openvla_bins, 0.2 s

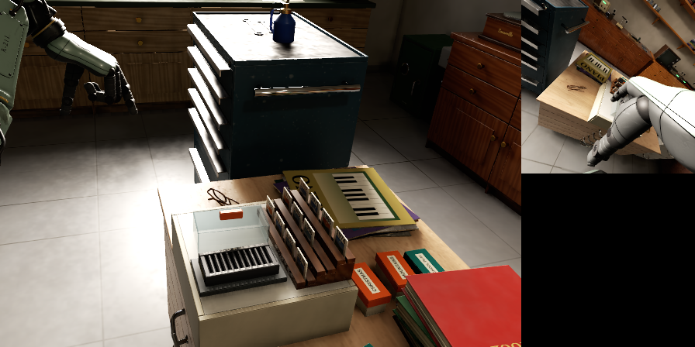R -341 -138 977, -6 86 51, 98 -3 18, 82, tips 19 -13 148, 19 125 148, 8 53 90, -13 48 81. Base. Camera 771, 7 -86 -51

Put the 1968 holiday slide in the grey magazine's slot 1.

133 133 126 128 128 128 176 128 127 127 128 126 128 128 128 128 128 128 128 128 128 128
